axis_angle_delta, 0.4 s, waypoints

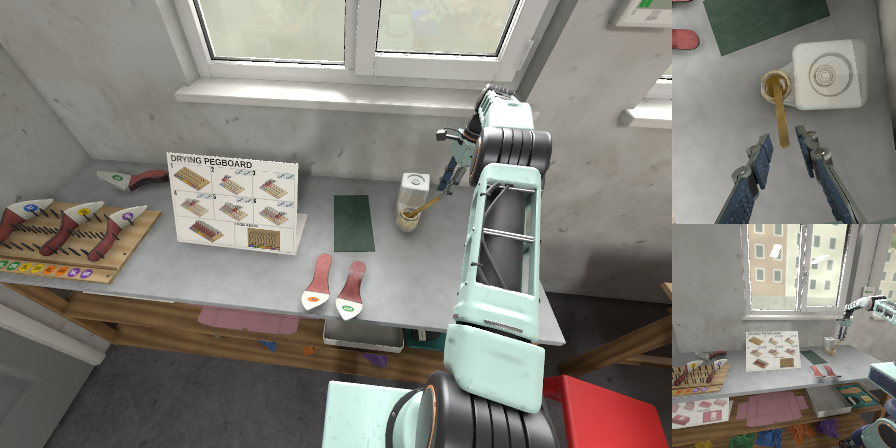R 685 -133 179, -5 14 -99, 100 6 -4, 36. Base. Head 6 49. Camera -3 143 762, 66 7 -75, 10 -99 0

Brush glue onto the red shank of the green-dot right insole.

position: -0.1 0.4 -2.4; rotation: -0.16 -0.91 0.39 0.1
base: 0.0 0.0 0.0
head: -0.2 -0.1
